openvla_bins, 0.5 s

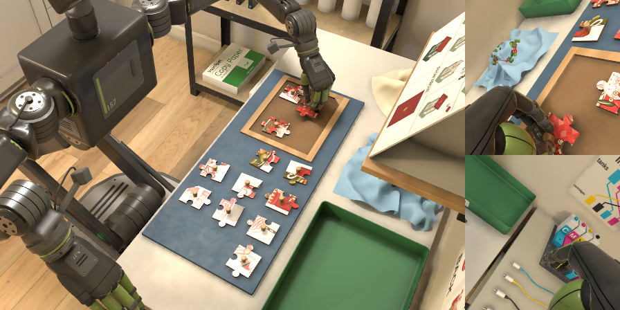R -209 231 823, -1 63 77, 86 39 -32, 96, tips 15 -12 123, 21 106 124, 4 106 125, -13 107 122, -28 104 102. L 222 -151 1373, -1 63 77, -53 -66 53, 5, tips 15 -37 124, 24 -58 125, 6 -57 125, -10 -41 63, -21 -40 57. Base. Camera 1010, 0 -64 -77

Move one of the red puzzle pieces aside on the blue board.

128 128 128 128 128 128 255 128 128 128 128 128 128 128 128 128 128 128 128 128 128 128 128 124 123 128 128 128 4 128 128 128 128 128 128 128 128 128 128 128 128 128 128 128 128 128 128
